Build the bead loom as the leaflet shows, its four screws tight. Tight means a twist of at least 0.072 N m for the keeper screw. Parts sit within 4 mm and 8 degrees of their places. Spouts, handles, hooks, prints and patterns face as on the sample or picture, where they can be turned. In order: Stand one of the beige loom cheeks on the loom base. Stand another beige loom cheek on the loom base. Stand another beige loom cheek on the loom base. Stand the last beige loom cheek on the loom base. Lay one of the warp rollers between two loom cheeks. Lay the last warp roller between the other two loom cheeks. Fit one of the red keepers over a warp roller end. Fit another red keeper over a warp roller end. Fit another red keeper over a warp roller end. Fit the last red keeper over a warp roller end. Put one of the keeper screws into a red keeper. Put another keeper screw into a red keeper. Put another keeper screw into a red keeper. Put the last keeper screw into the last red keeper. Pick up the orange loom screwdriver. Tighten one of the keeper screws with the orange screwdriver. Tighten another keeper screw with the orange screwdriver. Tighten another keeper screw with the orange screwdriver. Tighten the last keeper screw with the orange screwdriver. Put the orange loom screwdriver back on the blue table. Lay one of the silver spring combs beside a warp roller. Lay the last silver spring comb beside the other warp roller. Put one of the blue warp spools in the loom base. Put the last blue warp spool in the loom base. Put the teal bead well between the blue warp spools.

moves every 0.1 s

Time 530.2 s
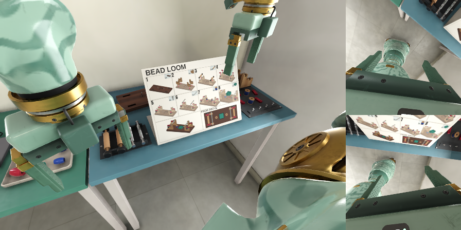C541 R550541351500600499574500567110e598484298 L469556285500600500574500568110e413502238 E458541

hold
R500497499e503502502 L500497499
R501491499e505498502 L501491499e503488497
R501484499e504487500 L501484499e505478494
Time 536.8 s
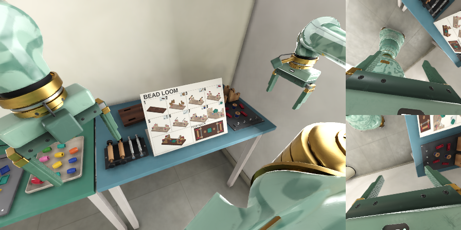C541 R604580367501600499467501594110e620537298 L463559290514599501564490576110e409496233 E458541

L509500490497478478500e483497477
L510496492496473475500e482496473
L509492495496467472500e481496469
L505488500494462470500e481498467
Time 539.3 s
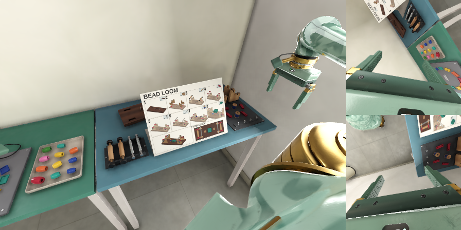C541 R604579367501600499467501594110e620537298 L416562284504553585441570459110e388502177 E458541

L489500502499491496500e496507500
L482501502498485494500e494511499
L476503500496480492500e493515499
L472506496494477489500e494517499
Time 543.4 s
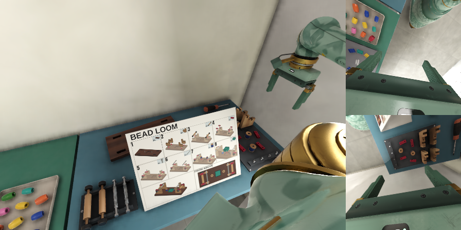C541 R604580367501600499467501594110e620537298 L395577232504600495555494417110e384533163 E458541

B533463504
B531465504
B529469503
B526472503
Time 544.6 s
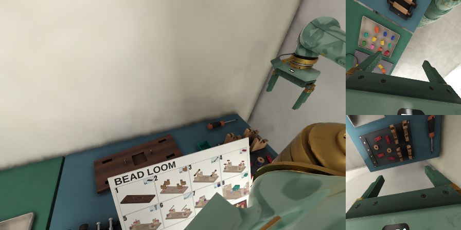C541 R604580367501600499467501594110e620537298 L395577232504600495555494417110e384533163 E458541

hold
hold
E502502
E515512
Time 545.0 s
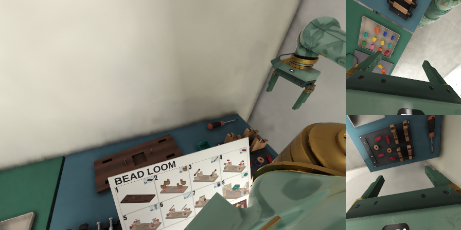C541 R604580367501600499467501594110e620537298 L395577232504600495555494417110e384533163 E458541

E534528
E547539
E541535
hold
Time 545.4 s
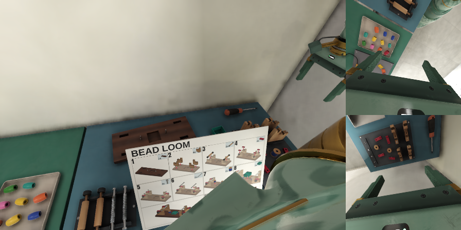C548 R624577352501600499481501598110e629534282 L397574250503600495542494409110e375531184 E467548

hold
hold
hold
hold
hold
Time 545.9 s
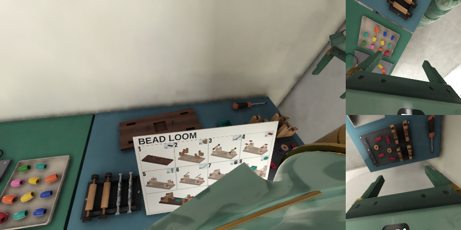C550 R628576348501600499485501599110e631534277 L397573255503600495538494408110e374530189 E469550

R500508501500506500460
R499517503500515500460
R498523506500529500460
R498525506501542500466e499499505
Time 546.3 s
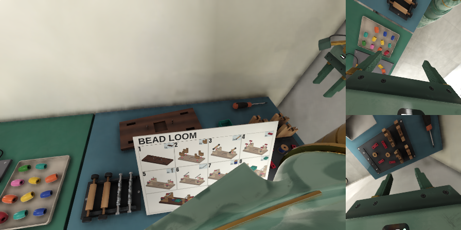C550 R628583350500600498515502599046e631533278 L398573255503600495538494408110e374530190 E469550

R498526506501551500500e499498505
R498525505501554500500e499497505
R499522505501554500500e499494506
R499522504501554501500e499496506
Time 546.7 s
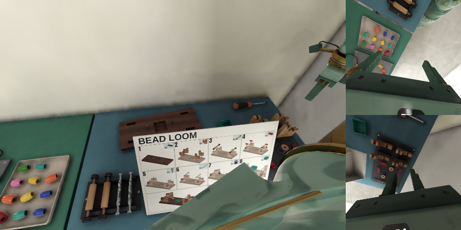C550 R627594352500600499580501560036e631532280 L397573255503600495538494408110e374530190 E469550

R498521505501555501500e498496508
R498521505501555500500e498497508
R499521505500555500500e498499507
R499521505501554500500
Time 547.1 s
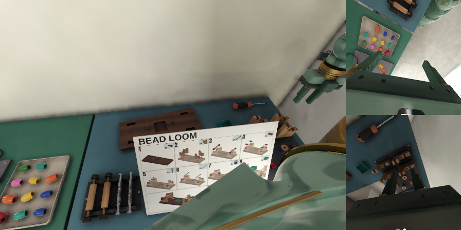C550 R627602354500600499600500495036e630531283 L397573255503600495538494408110e374530189 E469550

R499522504500554500500
R498523504500555500500
R498524505501555500500e496501512
R498525505501553500500e496504511
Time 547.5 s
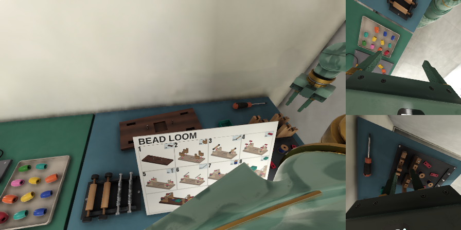C550 R626613356500600499559499420036e628530289 L398574255503600495538494408110e374530189 E469550

R499525505501548500500
R499524504500540500500
R499521503500525500500
R499517502500510500500
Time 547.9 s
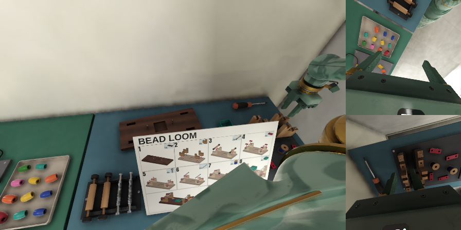C550 R625623358500600499515499401036e626532294 L398573255503600495538494408110e374530189 E469550

R499510501
R500503500
hold
hold
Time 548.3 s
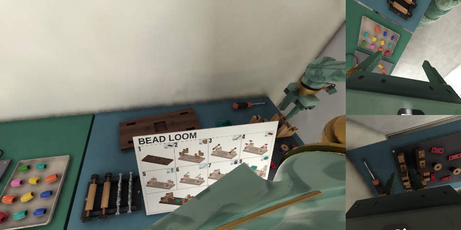C550 R625624358500600499515499401036e625532296 L397573255503600495538494408110e374530190 E469550

R500509500
R501520499
R501530499
R501534499
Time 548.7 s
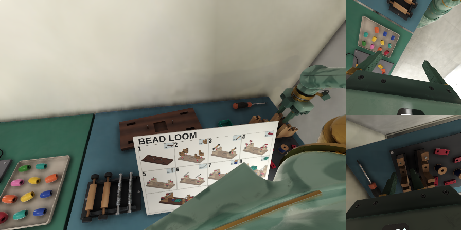C550 R625634358500600499515499401036e623534299 L398573255503600495538494408110e374530190 E469550

R501532499
R501526499
R500518500501500500500
R500510500
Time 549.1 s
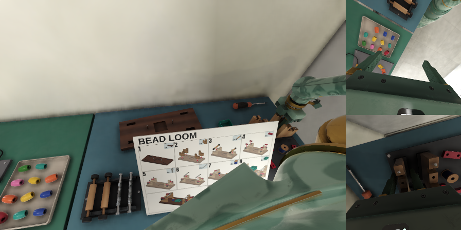C550 R626643358500600500515500401036e619538305 L398573255503600495538494408110e374530189 E469550

R500504500
hold
hold
hold
R500500500500500500464
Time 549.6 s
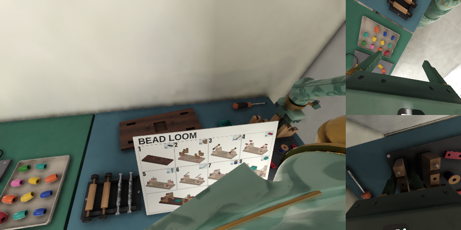C550 R626644358500600500515500401036e619539306 L398573255503600495538494408110e374530189 E469550

hold
hold
R500499499
R500493499
